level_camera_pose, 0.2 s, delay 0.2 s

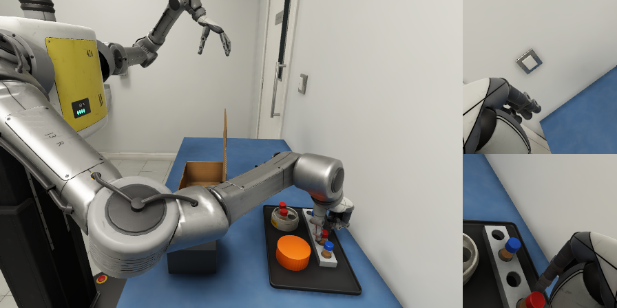R 258 424 492, 0 100 -1, 80 1 60, 18, tips 14 24 135, 16 69 136, 7 47 80, -11 44 71. L -79 16 1172, 0 100 0, -100 0 -3, 104, tips 9 10 133, 25 -112 135, 6 -113 135, -11 -113 131. Base. Camera 480, 2 40 92, 100 -4 0
R565606373500600499580501560018t500500500i500500500m500500500r500500500 L480504543500600500400500497104t500500500i500500500m500500500r500500500 B500500500

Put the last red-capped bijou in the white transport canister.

R565602373500600499580501560000t502512500i501490499r500500499
